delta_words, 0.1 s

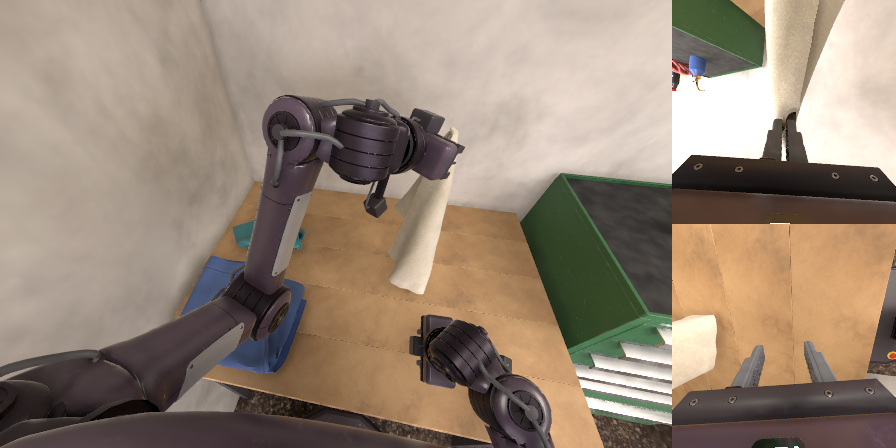R 185 591 165, 4 95 29, -14 30 -94, 50. L 176 235 375, 71 38 60, -65 0 76, 5. Base. Head 9 49. Camera 1475, 0 75 66, 100 0 0

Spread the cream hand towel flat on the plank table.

R right 0 tipaway 0 L right 0 tipaway 0 close 5
